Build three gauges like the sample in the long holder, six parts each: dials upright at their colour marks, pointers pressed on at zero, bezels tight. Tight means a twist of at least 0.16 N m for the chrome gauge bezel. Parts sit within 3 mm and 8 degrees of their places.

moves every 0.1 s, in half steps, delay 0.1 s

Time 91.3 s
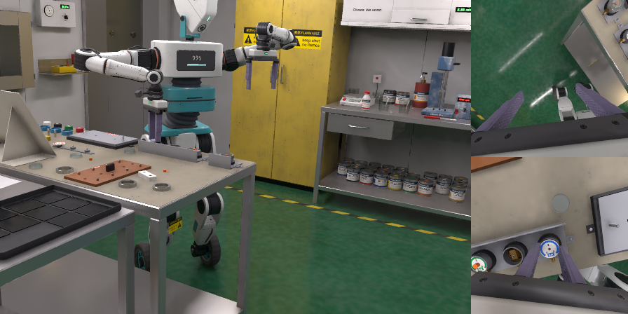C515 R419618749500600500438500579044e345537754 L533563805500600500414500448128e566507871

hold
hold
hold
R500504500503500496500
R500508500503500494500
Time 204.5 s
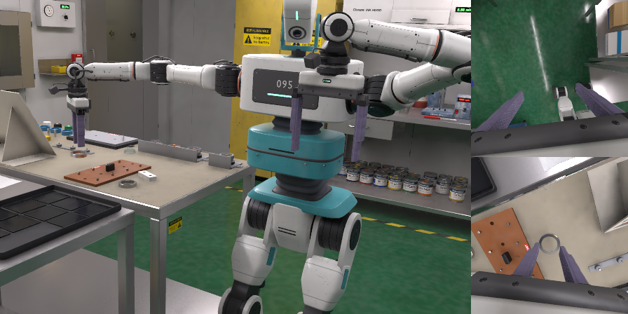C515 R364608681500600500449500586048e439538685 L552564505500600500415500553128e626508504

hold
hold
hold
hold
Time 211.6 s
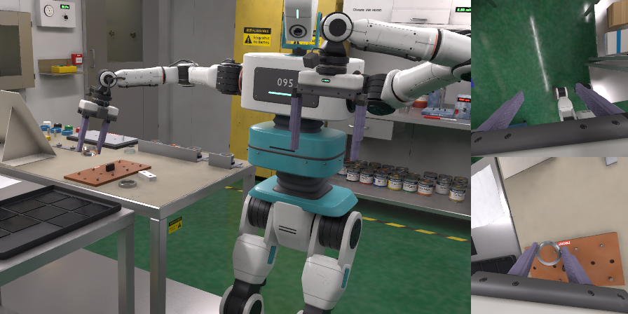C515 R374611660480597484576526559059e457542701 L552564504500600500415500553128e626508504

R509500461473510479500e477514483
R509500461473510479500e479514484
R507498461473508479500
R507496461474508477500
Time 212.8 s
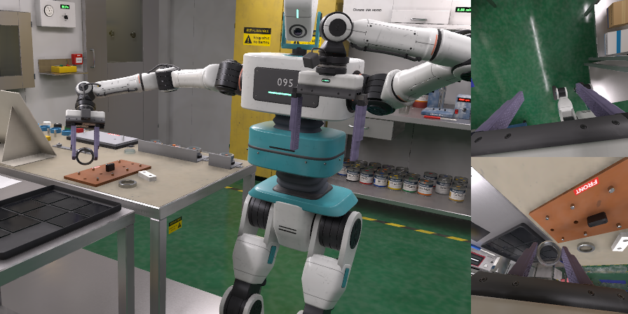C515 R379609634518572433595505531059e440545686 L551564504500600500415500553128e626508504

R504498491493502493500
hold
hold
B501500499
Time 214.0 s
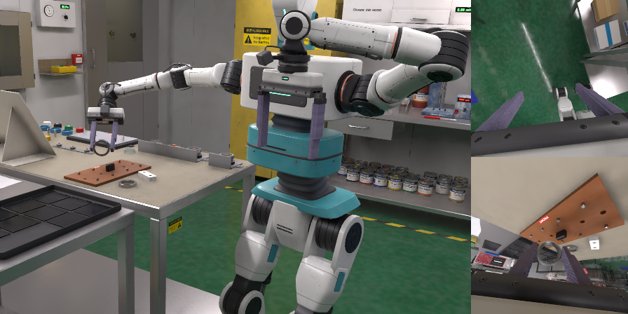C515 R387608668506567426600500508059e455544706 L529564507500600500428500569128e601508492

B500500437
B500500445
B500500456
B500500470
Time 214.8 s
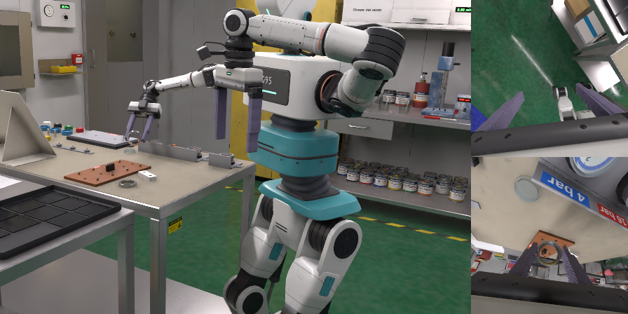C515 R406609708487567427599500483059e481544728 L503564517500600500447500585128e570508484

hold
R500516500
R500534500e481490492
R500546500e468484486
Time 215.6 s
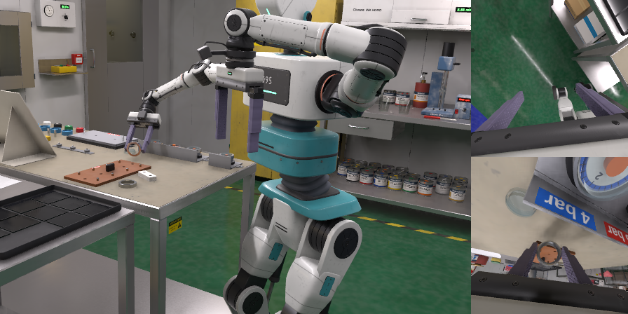C515 R406620707488567427599500484059e472541724 L503564517500600500447500585128e570508484

R498514500
R500508500
hold
hold
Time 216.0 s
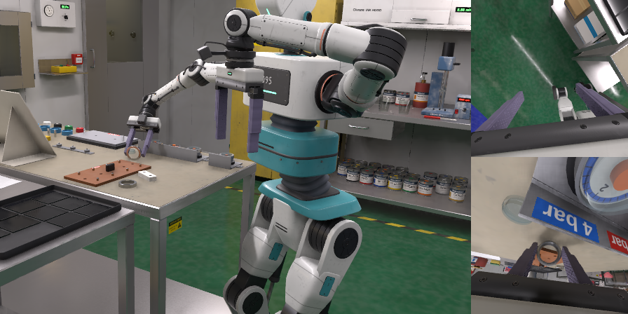C515 R405623707488567427599500484059e468541721 L503564517500600500447500585128e570508484

hold
R500502500502500498521
hold
R500502500500500500500
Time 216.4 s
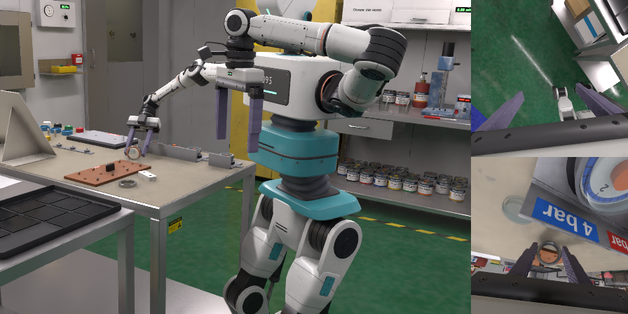C515 R405623707488567427599500484059e468541721 L503564517500600500447500585128e570508484

R500502500
hold
hold
R502500498504500499500
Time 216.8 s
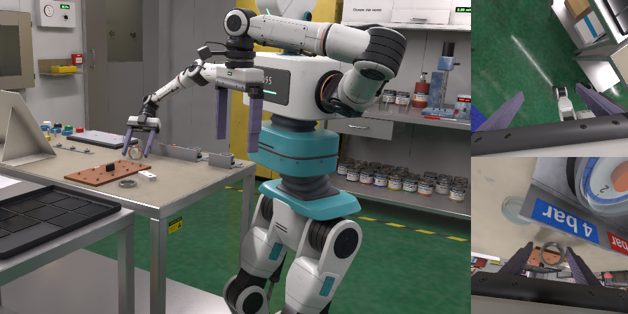C515 R405624707488567427599500484080e468541721 L503564517500600500447500585128e570508484

R502500498511500496500
R500500498519500495500
R500500500527500495500e548498529
R498498500533500496500
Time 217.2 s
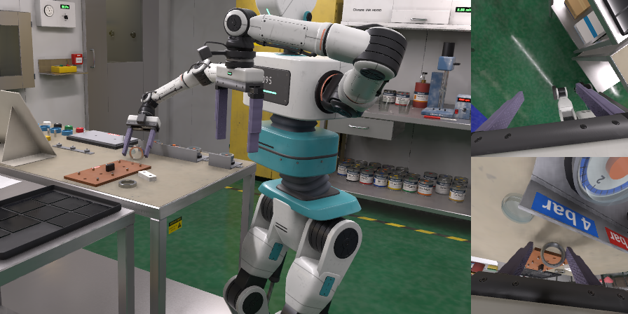C515 R406624707490571431599499484080e474541725 L503564517500600500447500585128e570508484

R498498502538500495500
R498500502538500495500
R500500500536500494500
R500500500536500494500
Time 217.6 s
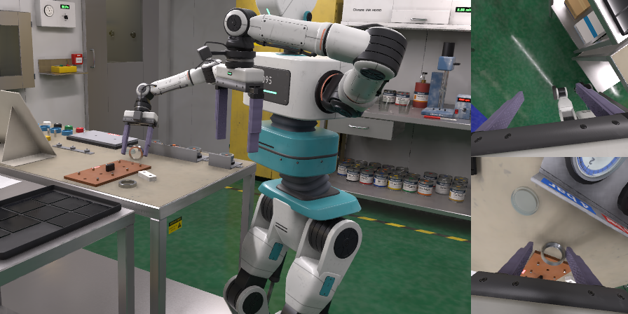C515 R405624707493589454599500484080e481540729 L503564517500600500447500585128e570508484

R500500500536500494500
R500500498536500494500
R500500500536500494500
R500500500536500494500
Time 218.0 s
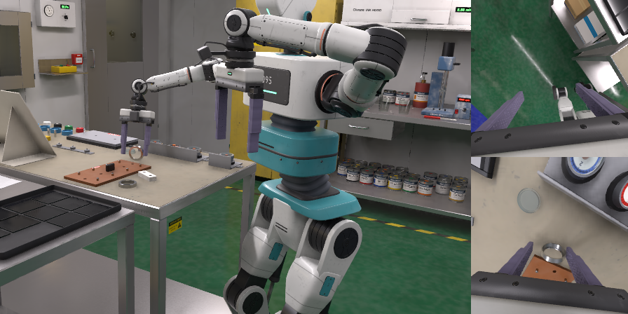C515 R405623706497598480599500484080e480538728 L503564517500600500447500585128e570508484

R500502498536500492500
R500500498536500492500
R500500500536500494500
R500500500536500494500
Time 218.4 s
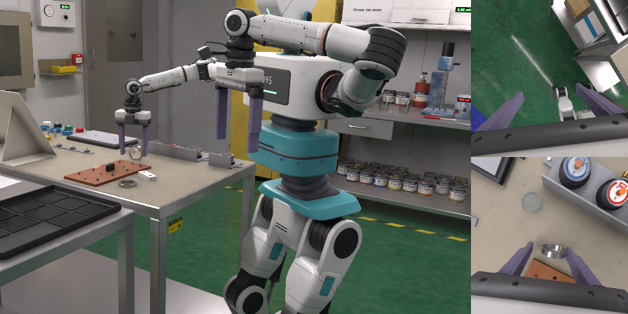C515 R405623706501600504599500484080e474538725 L503564517500600500447500585128e570508484

R500500498536500494500
R500500498536500494500
R500500500536500492500
R500500498536500492500
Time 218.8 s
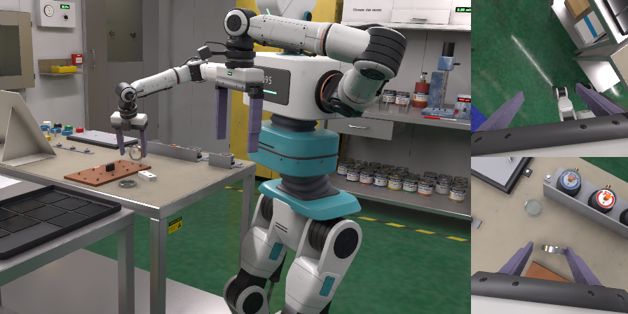C515 R405623706505595530599500484080e465539719 L503564517500600500447500585128e570508484

R500500498536500494500
R500500498536500494500
R498500498534500494500e456504449
R500500500531500496500
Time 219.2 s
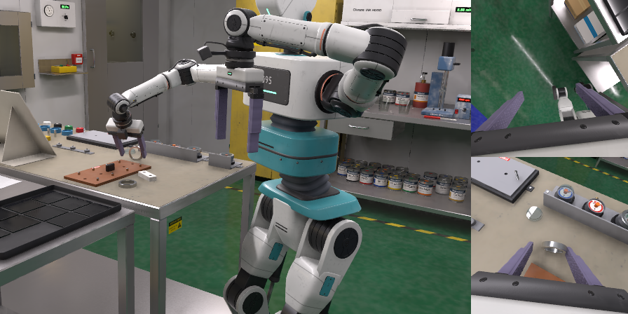C515 R405623706509581558599500484080e455541709 L503564517500600500447500585128e570508484

R498498500525500496500
R500500500515500497500
R502500500506500499500
hold
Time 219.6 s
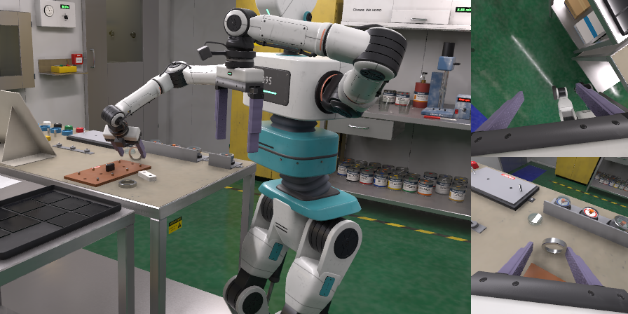C515 R405623706512569572599500484080e448542700 L503564517500600500447500585128e570508484

hold
hold
R502502498500504498500
R507502497500508498500
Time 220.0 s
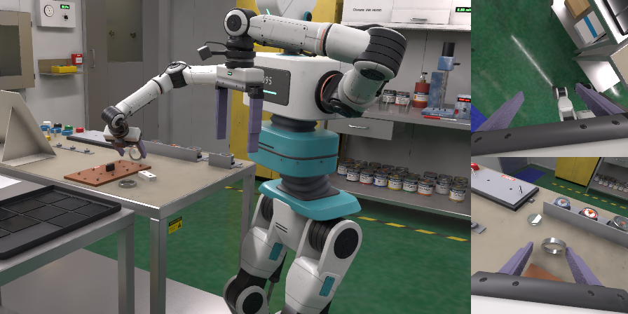C515 R405623706511568572599501484080e448542700 L503564517500600500447500585128e570508484

R511500496500508500500
R511500498500508500500
R506500499500506500500
hold
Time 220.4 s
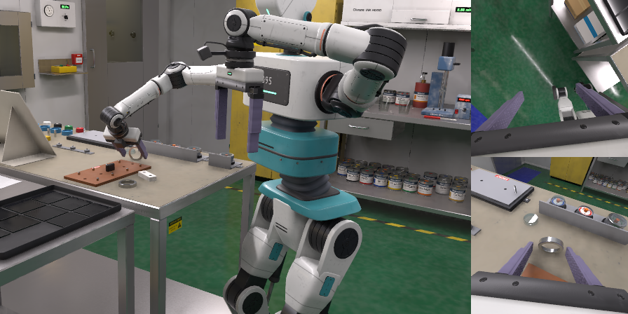C515 R407623705515568572598500479080e448543699 L503564517500600500447500585128e570508484

hold
R500500500500500500469
hold
hold
hold
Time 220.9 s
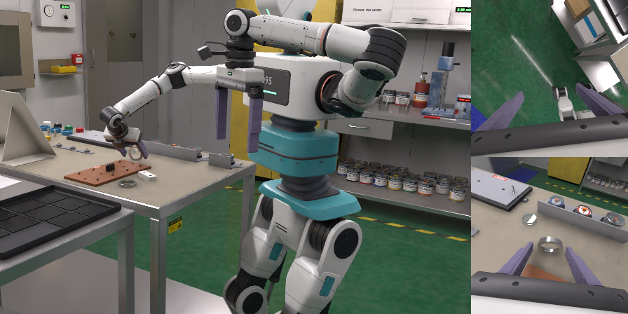C515 R407623705517568571597500477080e448543699 L503564517500600500447500585128e570508484

hold
hold
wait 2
R500492500498500500500
R500486500494500501500
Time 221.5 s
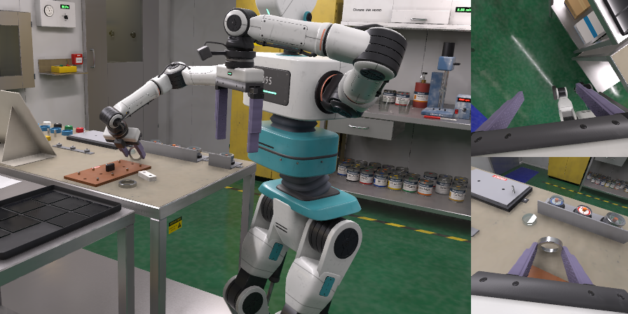C515 R407623705517568571597500477059e448543699 L503564517500600500447500585128e570508484

R502488498483500505500
R503494496474500507500
R503498496468500506500
R503498496466500506500
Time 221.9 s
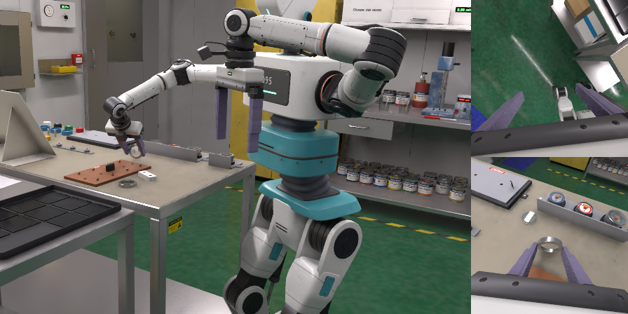C515 R408621705514578561597500477059e452540706 L503564517500600500447500585128e570508484

R503500496466502508500
R503500496466502508500
R503500496466500508500
R503500496466500508500
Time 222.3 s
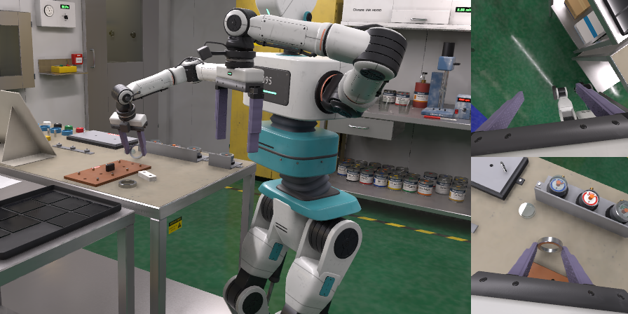C515 R408621704510592538597500477059e462539716 L503564517500600500447500585128e570508484

R503500496466500508500
R503502496466500508500
R503502496468500508500
R502500498468500508500
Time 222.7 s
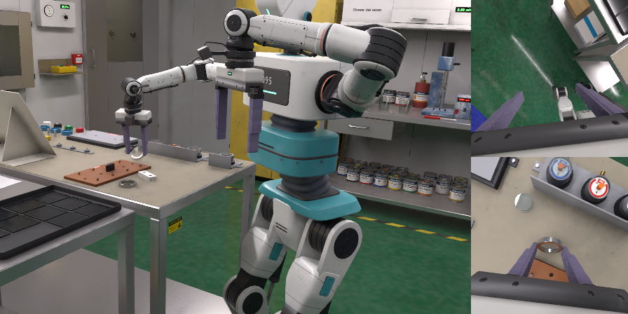C515 R409621703504599513597499477059e472538724 L503564517500600500447500585128e570508484

R502502498466500508500
R504504499466500508500
R504504499466500508500
R504504499466500508500
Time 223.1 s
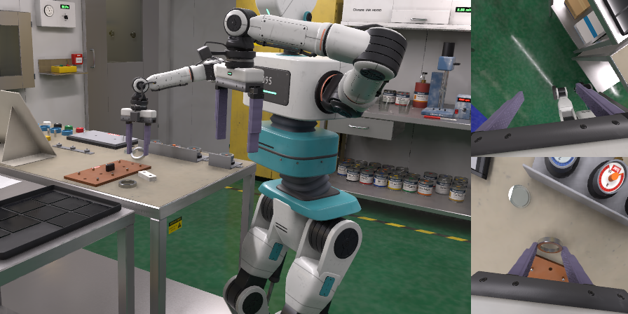C515 R410622702498599488597500477059e481538729 L503564517500600500447500585128e570508484

R504504499466500508500
R502504498466500508500e525512509
R502504498466500508500
R504504499468500508500
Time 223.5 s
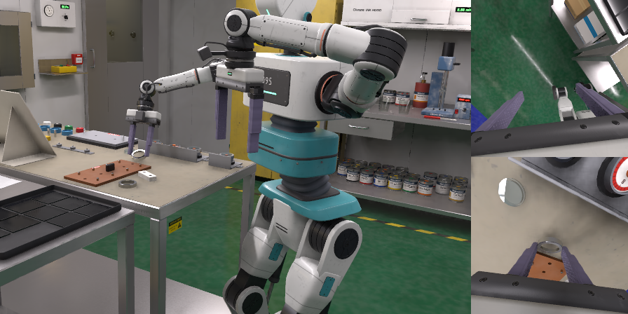C515 R410623702492592463597499477059e488540731 L503564517500600500447500585128e570508484

R504504499468500508500
R504506499466502508500e504522501
R502506498470500507500
R502506498477500506500
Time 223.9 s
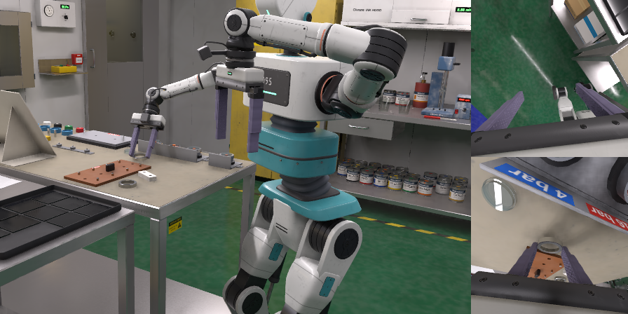C515 R411624702486579441597499477059e490543732 L503564517500600500447500585128e570508484

R502506500485500503500
R500508500
R500510500
R500510500
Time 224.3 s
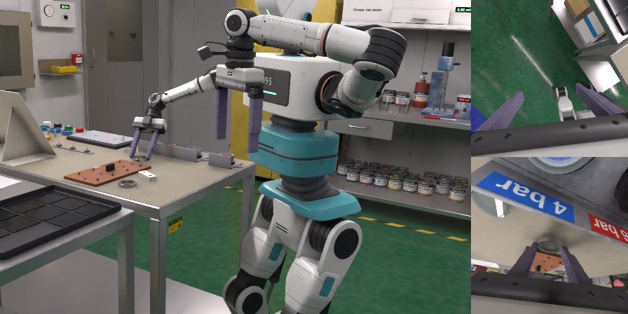C515 R411626702485573434597500477059e489545731 L503564517500600500447500585128e570508484

R500506500
hold
hold
R502504500500500500515
hold
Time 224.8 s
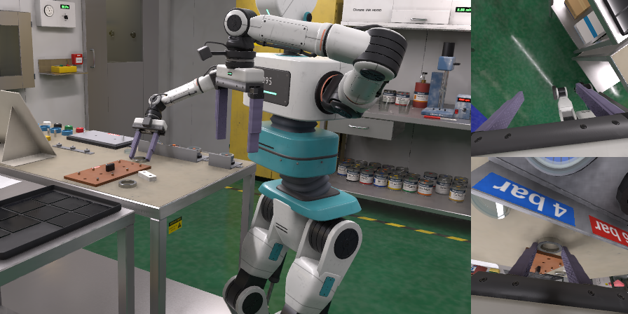C515 R411626702484573434597500477059e488545731 L503564517500600500447500585128e570508484

hold
hold
hold
hold
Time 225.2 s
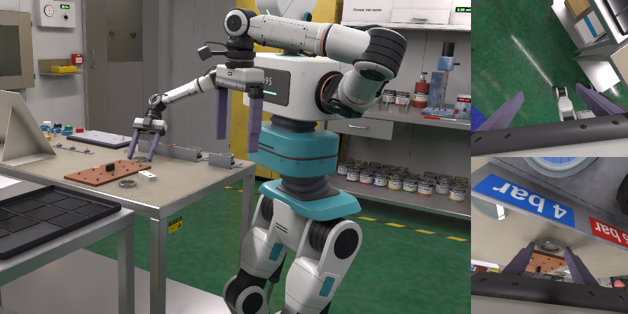C515 R411626702484573434597500477073e489546731 L503564517500600500447500585128e570508484

R500502500504498499500
R500502500509494498500
R500500502515490497500
R502498502521486498500
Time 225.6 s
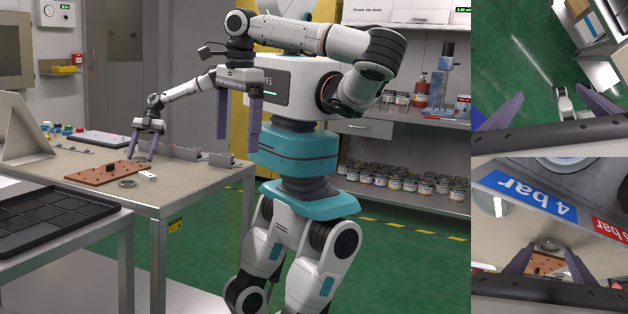C515 R411627702487576437598500480074e488545731 L503564517500600500447500585128e570508484

R502498502525484496500
R500500502527482497500
R500500502529480497500
R500500502529480497500
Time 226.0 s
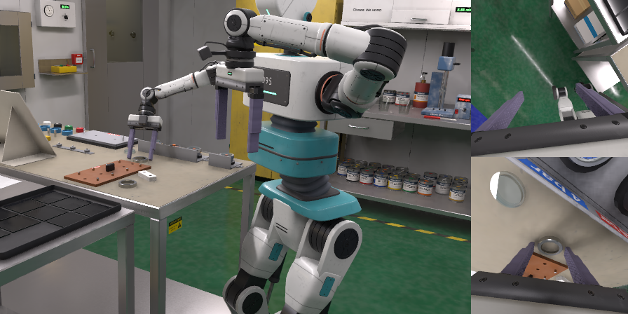C515 R412626702495586449600500491074e485542730 L503564517500600500447500585128e570508484

R502502502529482499500
R500502502528482501500
R500502502528480503500
R500502502528480503500
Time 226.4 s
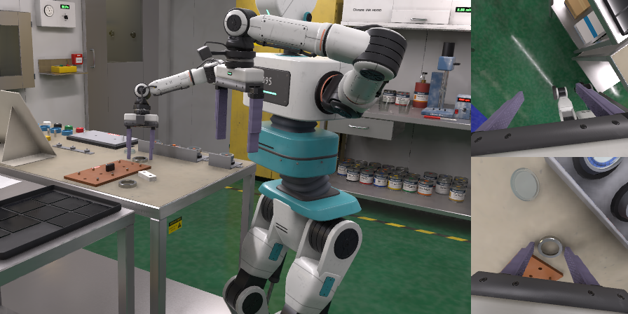C515 R411627703502596472600500507074e482540729 L503564517500600500447500585128e570508484

R502502502528482503500
R502500502528482505500
R500500502524484504500
R500500502520488504500
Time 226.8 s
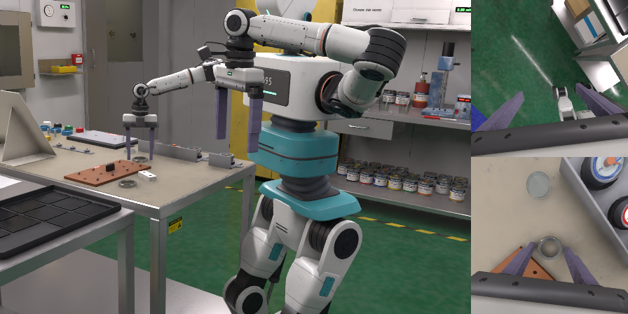C515 R412627704501600493598500521074e481539729 L503564517500600500447500585128e570508484

R500500500512492502500
hold
hold
R502506502
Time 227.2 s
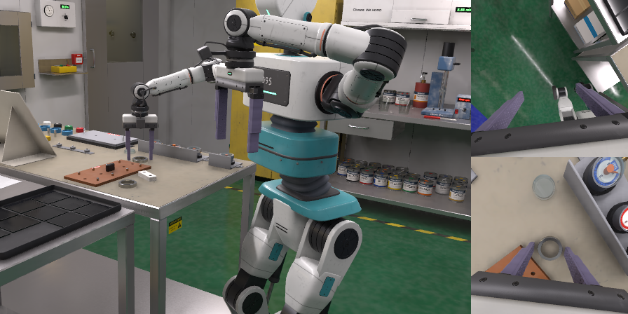C515 R412627704500600500596500526074e480539728 L503564517500600500447500585128e570508484

R502510502500500498475
hold
hold
hold
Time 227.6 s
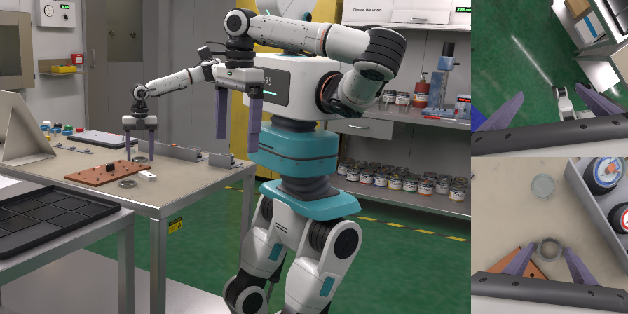C515 R412628704501600500596499526072e479539728 L503564517500600500447500585128e570508484

hold
hold
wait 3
R500478500
R500456500500498500500
